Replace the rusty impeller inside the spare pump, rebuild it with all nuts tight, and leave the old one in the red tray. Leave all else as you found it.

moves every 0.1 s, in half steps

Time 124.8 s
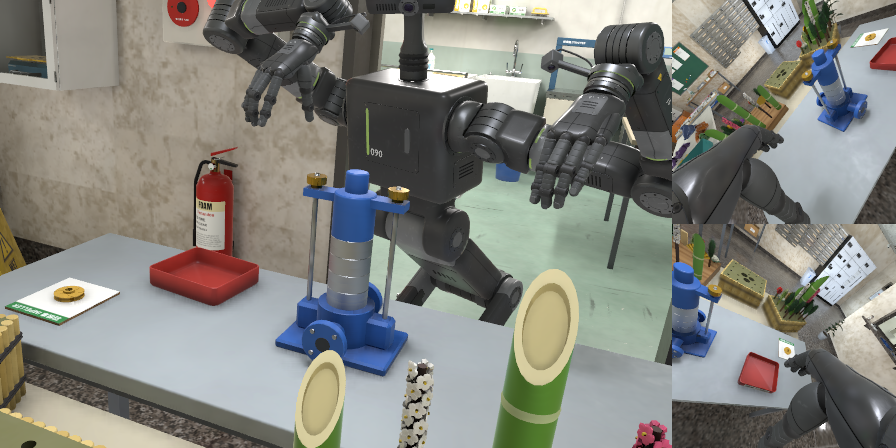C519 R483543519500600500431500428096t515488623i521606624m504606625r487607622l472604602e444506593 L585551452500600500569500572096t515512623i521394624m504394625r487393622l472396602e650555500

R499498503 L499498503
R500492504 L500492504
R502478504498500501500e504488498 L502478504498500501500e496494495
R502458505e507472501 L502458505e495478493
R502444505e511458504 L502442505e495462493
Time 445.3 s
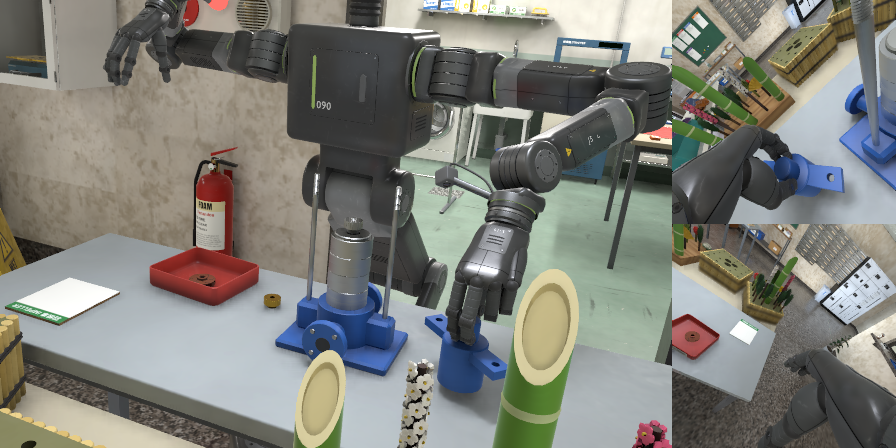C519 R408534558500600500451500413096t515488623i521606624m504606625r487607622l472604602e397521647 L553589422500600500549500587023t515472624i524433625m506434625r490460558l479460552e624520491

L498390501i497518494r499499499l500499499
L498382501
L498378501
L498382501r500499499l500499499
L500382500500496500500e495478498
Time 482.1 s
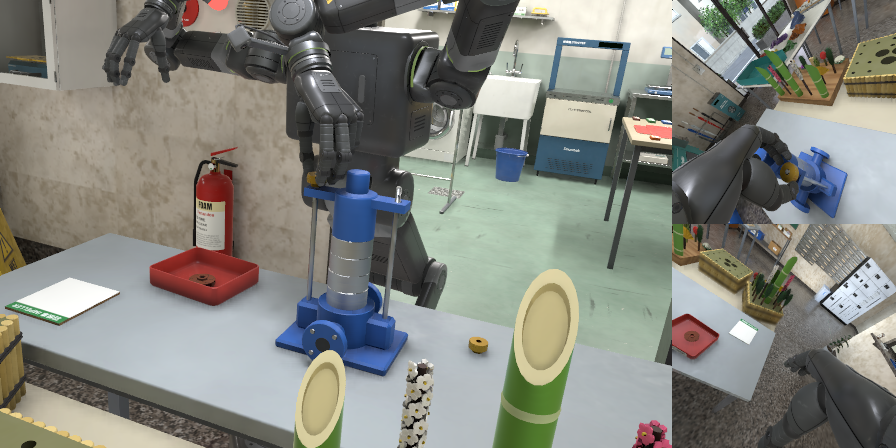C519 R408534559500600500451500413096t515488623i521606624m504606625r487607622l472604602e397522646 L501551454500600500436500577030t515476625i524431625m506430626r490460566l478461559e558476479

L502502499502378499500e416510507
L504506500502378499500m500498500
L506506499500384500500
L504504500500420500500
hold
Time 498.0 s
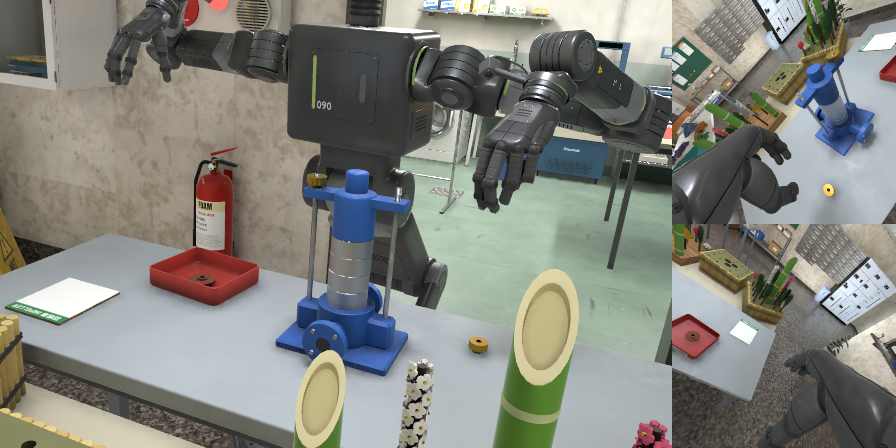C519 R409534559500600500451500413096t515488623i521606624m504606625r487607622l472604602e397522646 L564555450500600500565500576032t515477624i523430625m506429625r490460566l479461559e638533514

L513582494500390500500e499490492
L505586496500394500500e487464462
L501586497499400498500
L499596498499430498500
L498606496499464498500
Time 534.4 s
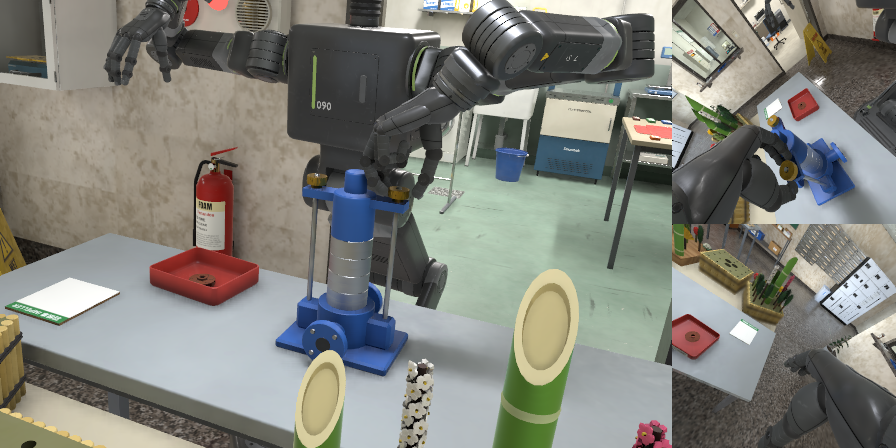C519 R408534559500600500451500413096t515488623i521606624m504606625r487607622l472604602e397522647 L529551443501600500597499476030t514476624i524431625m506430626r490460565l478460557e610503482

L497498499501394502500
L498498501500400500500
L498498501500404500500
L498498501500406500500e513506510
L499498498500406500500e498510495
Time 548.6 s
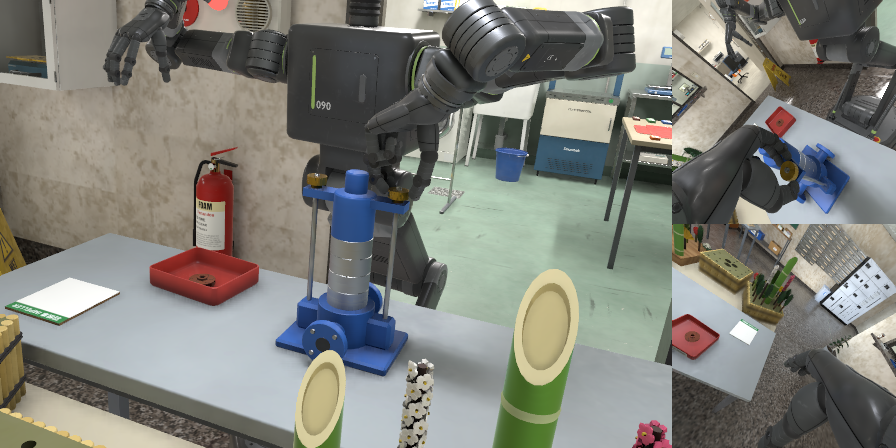C519 R408534558500600500451500413096t515488623i521606624m504606625r487607622l472604602e397521646 L529551443501600500579500438029t517476624i523431625m506433624r490459560l478459554e601502477

L497508499498396501500r500501505l500500503
L496504500500430500500r500500502l500500502
L497500499r500500502
Ll501501502
hold
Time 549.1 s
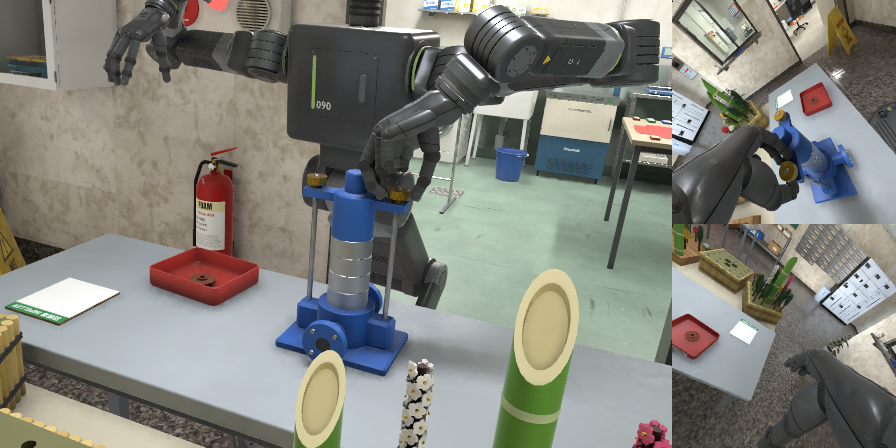C519 R408534559500600500451500413096t515488623i521606624m504606625r487607622l472604602e397521647 L528552443500600500599500483031t516476625i523430625m506430626r490460565l478460558e612504483

Lr500500501
hold
Lt499496500i500502500m500503500
Lt499494500i500505500m500506500
Lt500494500
Lt500494500i500505500m500506500
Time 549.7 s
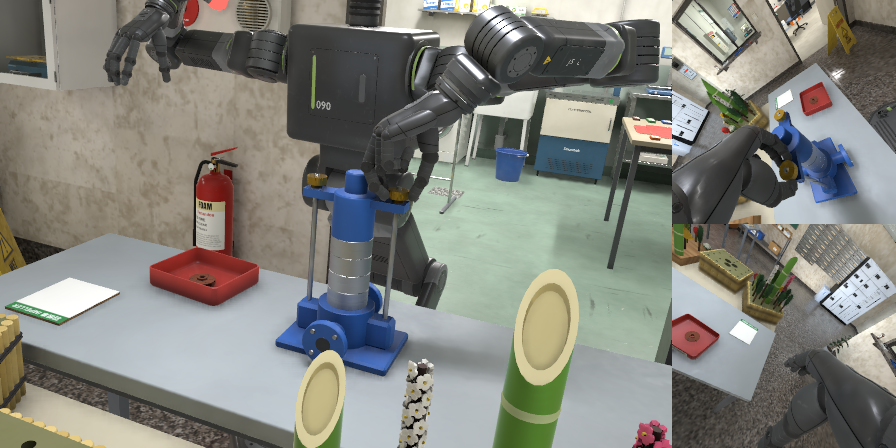C519 R408534559500600500451500413096t515488623i521606624m504606625r487607622l472604602e397521647 L528552443500600500599500483023t515472625i523434625m506435626r490460566l479461559e612504483

L500500500500502500500t500498499i500501500m500501499
L500500500500506500500t501486495i499506498m500506497r500500499l500500499
L500500500500510500500t503473490i498512496m500512494r500500497l500500497
L500498500500522500500t504465485i498517494m500517492
L498498501500534500500r500500497
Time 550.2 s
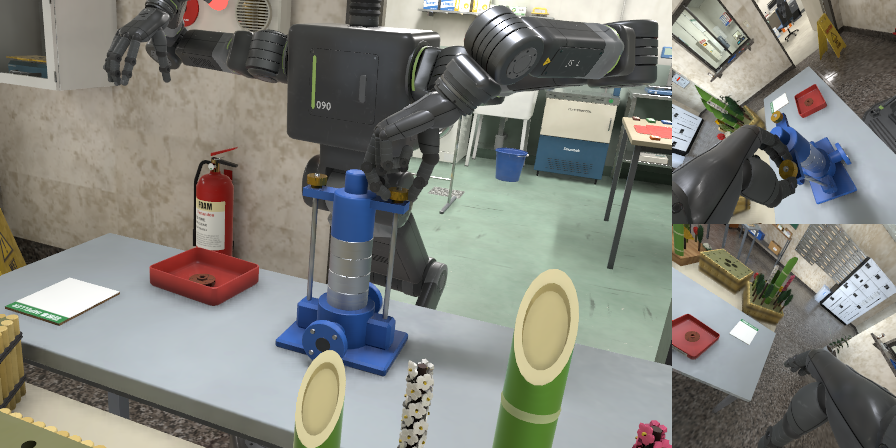C519 R408534559500600500451500413096t515488623i521606624m504606625r487607622l472604602e397521647 L529552443500600500597500476019t516469624i523435625m506436625r490460563l479461557e610504482

L498498501500548500500i498517494r500500497l501499498
L499498503500556500500t500467485l501499498
L499498503500560500500r500500497l501499498
L500498504502562499500t496467485m499515493r500500497l500500498e446492472
L500498504502562499500
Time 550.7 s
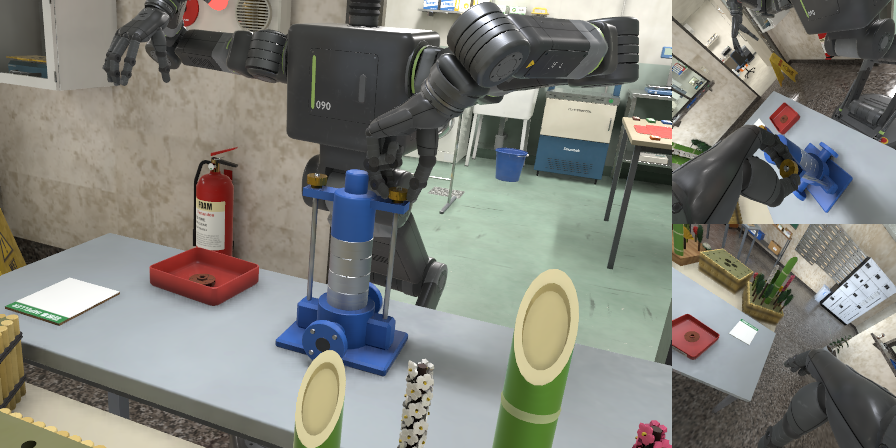C519 R408534558500600500451500413096t515488623i521606624m504606625r487607622l472604602e397521647 L528552442500600500574500432017t522469624i524435625m507438624r491460559l479460554e601504476

L500498504500564500500t494468486m499514494r500499497l500500498
L502498504500564500500
L502498504499560498500t490468485m499512494l500499498e449492483
L503498503499540498500
Lt487467485m500509496r499499499l500499499
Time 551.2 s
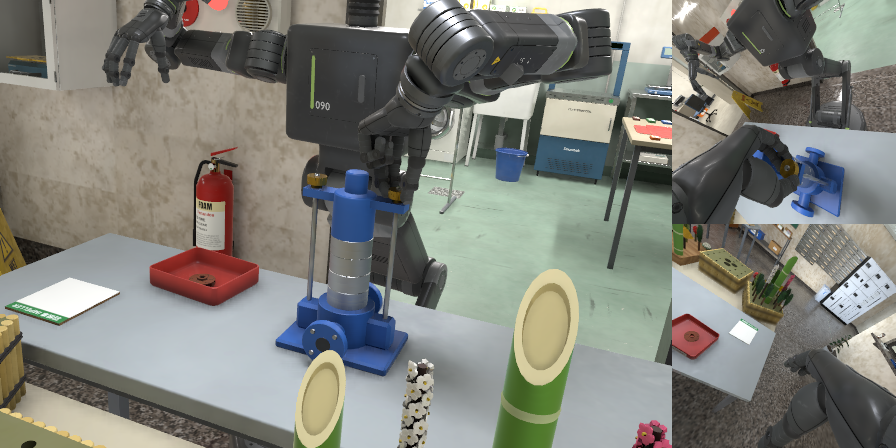C519 R408534558500600500451500413096t515488623i521606624m504606625r487607622l472604602e397521647 L528552442500600500539500408016t520469624i524434625m505441623r491459557l479459551e589503471

hold
hold
hold
L502498505500516500500
L502498505500534500500
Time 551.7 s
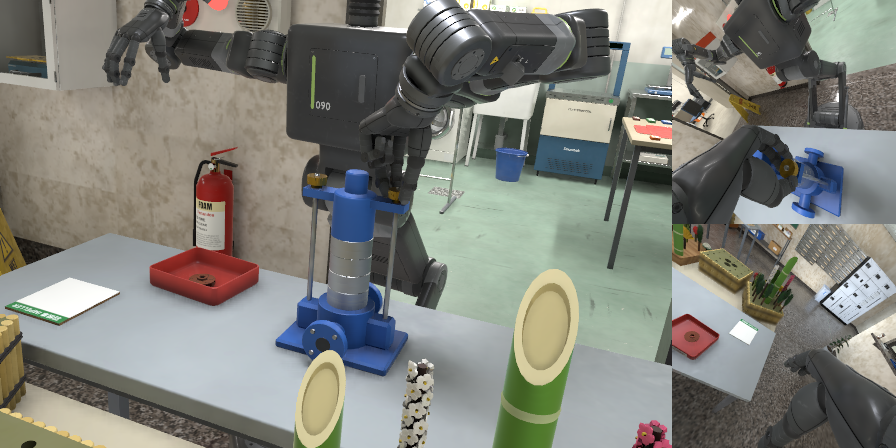C519 R408534558500600500451500413096t515488623i521606624m504606625r487607622l472604602e397521647 L528552442499600500533500406016t518469624i524434625m505441624r490458556l478459551e588503471

L502498505499550498500
L505498507501554497500
L505498507501540497500t492468485i497519493r500499499
Lt503470487i497522492m501507497
Lt514480492i497518495m500508497
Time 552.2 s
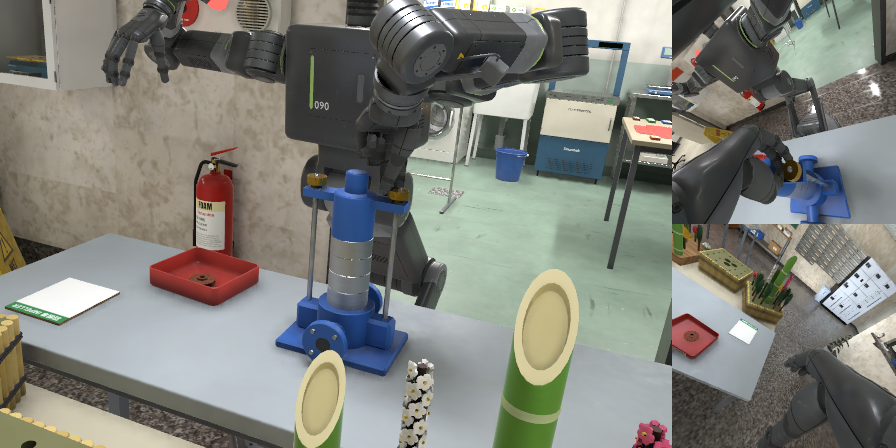C519 R407534559500600500451500413096t515488623i521606624m504606625r487607622l472604602e397522647 L527552444500600501504501400000t506449616i524440624m506443623r490457556l478459551e580503469

Lt514487496i497514496m500509497r500499500
Lt511495500i498510497m499509496l500499500
Lt511498501i499508498m500507497r500500501l500500501
Lt510510504i500501499m500499498r500502504l500500503
L512500493497500499500t507524507i500492500m500491500r500502507l501502506
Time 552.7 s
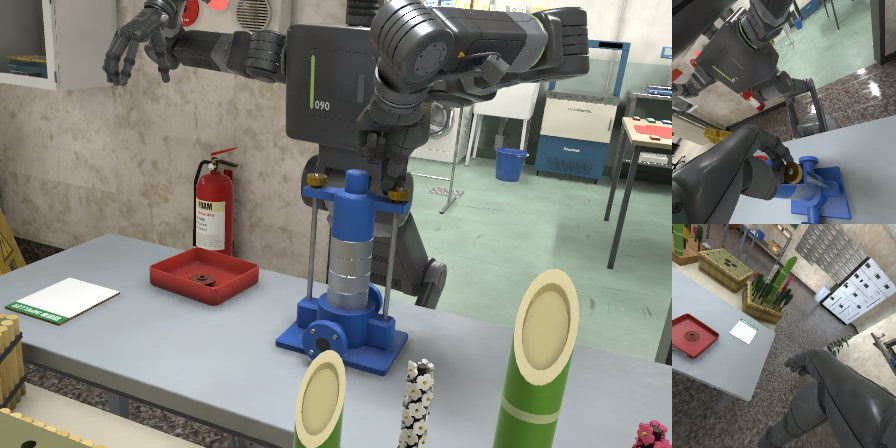C519 R408534559500600500451500413096t515488623i521606624m504606625r487607622l472604602e397521646 L527552444500600501504501400000t506448617i524440625m506441625r490458557l478458552e580503469

Lt507528507i500490500m500488500r500502508l501502507
Lt508532508i500489501
Lt512533507i500495501r500501503l500501503
Lt516532506r500500502
Lt516526503
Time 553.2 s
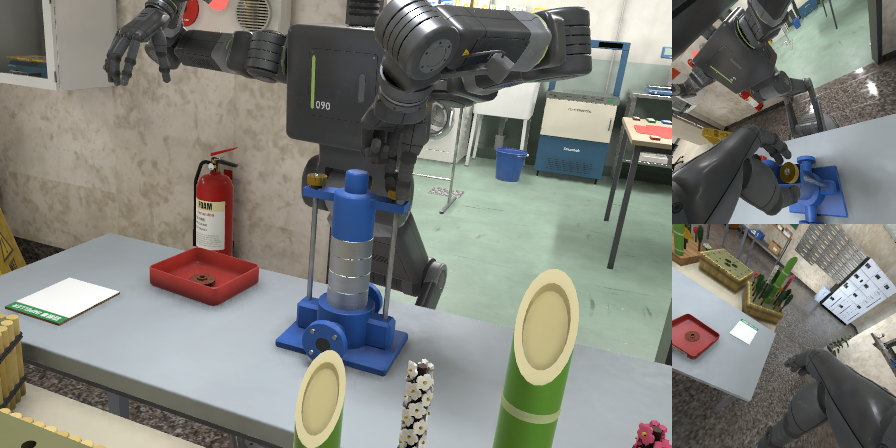C519 R408534558500600500451500413096t515488623i521606624m504606625r487607622l472604602e397521646 L528552443500600500503500400041t518485625i524429626m506429625r490460566l478461559e581503469

Lt503503500
Lt496491500
L499496503t494487500
Lt496491500
hold
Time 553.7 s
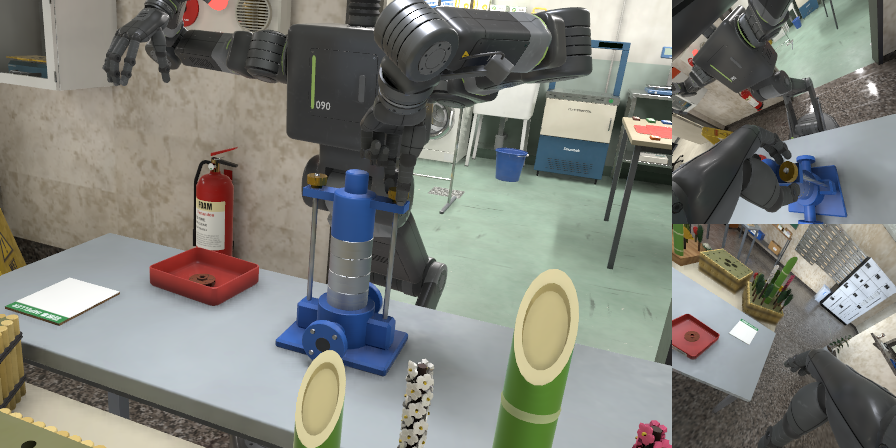C519 R408534559500600500451500413096t515488623i521606624m504606625r487607622l472604602e397521646 L528552443500600500504500400034t516479625i524429626m506429625r490460566l478461559e581503469

hold
L502488499
L502470499t500499500e497484503
L489450505500484500500e501478506
L471438513500458500500e509470511
L450446520500428500500e523478512
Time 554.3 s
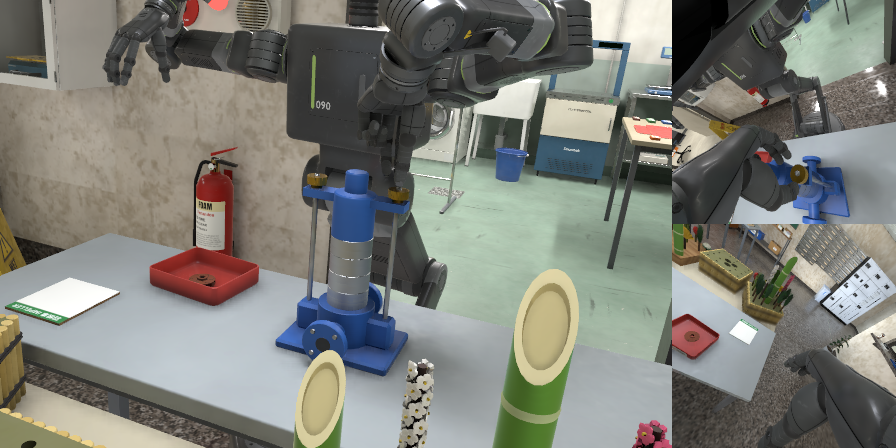C519 R408534558500600500451500413096t515488623i521606624m504606625r487607622l472604602e397521647 L526544444500600500516500401033t515477625i524429626m506429625r490460566l478461559e581500470

L435470527500408500500e540482517
L428490530501394502500e555488520
L426498531501392502500e556486523
L426504531499392503500e550482524
L428512530499398503500e537474525
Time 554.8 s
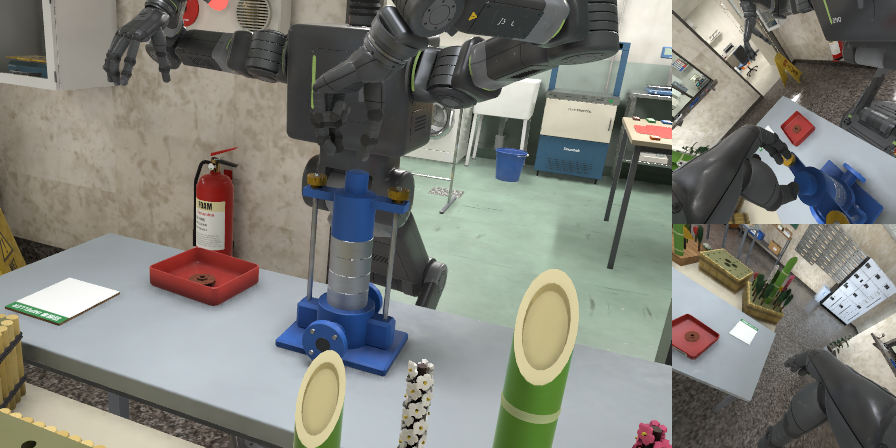C519 R408534559500600500451500413096t515488623i521606624m504606625r487607622l472604602e397521647 L509541451501600500584499445032t515477625i524429626m506429625r490460566l478461559e591495475

L443526523499418503500
L464542514499450503500
L485550505499476503500
L497548499
L502534499
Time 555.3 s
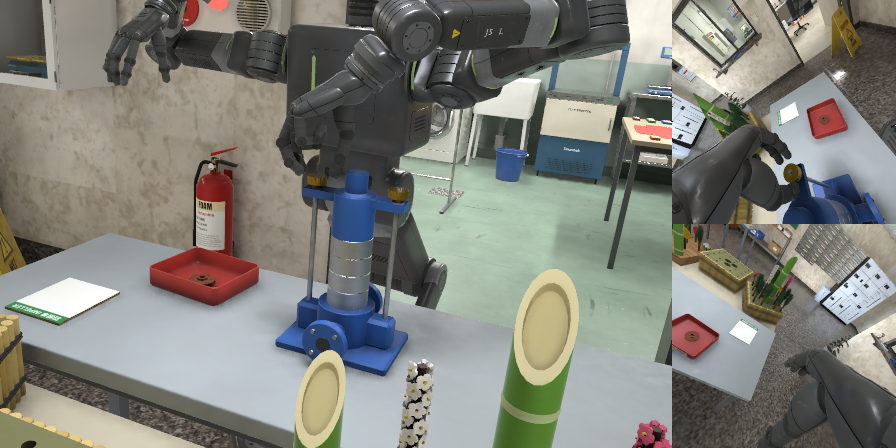C519 R408534559500600500451500413096t515488623i521606624m504606625r487607622l472604602e397522646 L500550454500600500599500484032t515477625i524429626m506429625r490460566l478461559e595494476

L502516499
hold
L500500500
hold
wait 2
Lt500494499i500507499m500505500
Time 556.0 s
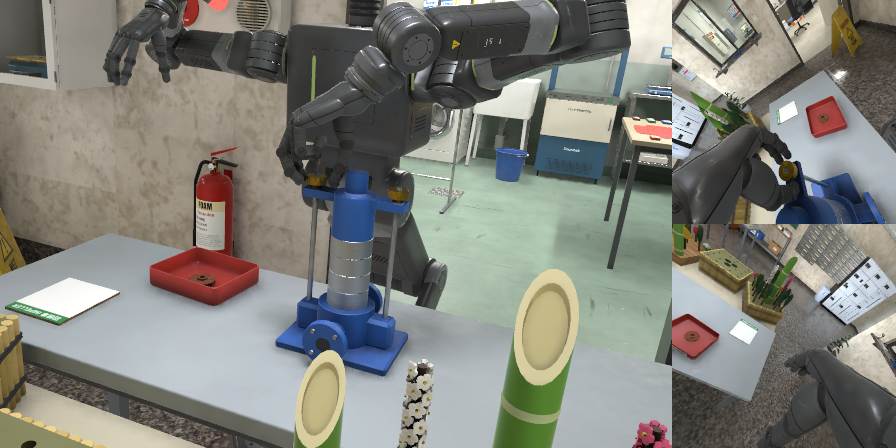C519 R408534559500600500451500413096t515488623i521606624m504606625r487607622l472604602e397522646 L500552454500600500599500483032t515477625i524429626m506429625r490460566l478461559e595495476

Lt500494500m500510500
L500498500500502500500i500506500m500507500
Lt500499500i500504500m500505500
L502498499502506499500t500494498i499502499m500502498
L502500499500510500500t501480493i499508497m499508496r500500497l500500498
